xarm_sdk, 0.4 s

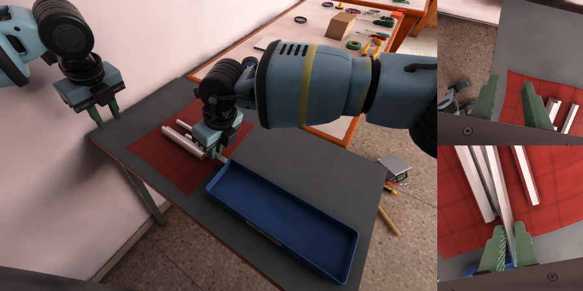R 528 67 32, 6 10 -99, 80 -59 -1, 14. L 533 326 110, 6 12 -99, 87 -50 -1, 31. Base. Head 8 50. Camera 212 11 441, 64 9 -77, 14 -99 0
right.set_servo_cartesian([528.0, 67.5, 32.2, -179.2, -6.7, 53.5])
right.set_gripper_position(108)
left.set_servo_cartesian([532.5, 326.2, 109.8, -179.6, -7.6, 60.1])
left.set_gripper_position(240)
base.move(0.0, 0.0, 0.0)
head.move(8.2, 50.1)

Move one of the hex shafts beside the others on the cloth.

right.set_servo_cartesian([534.0, 71.4, 46.7, -179.2, -7.1, 53.8])
right.set_gripper_position(52)
